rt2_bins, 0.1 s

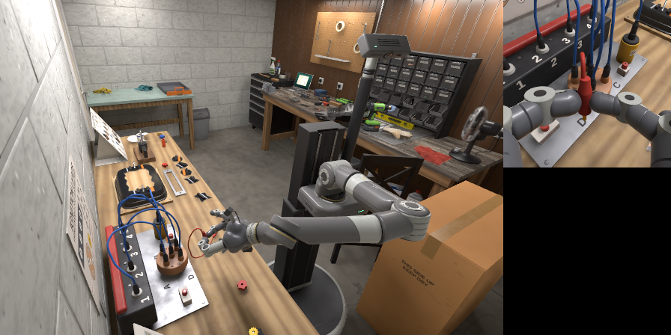R 189 -613 238, -61 -67 -44, -74 67 0, 7, tips 0 -18 158, 30 95 176, 0 12 160, -30 95 176. Base. Camera 818 -739 867, -80 35 -49, 37 93 5

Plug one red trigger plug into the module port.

0 136 117 114 118 133 135 255 128 128 128 128 128 128 128 128 128 128 128 128 128 128 128
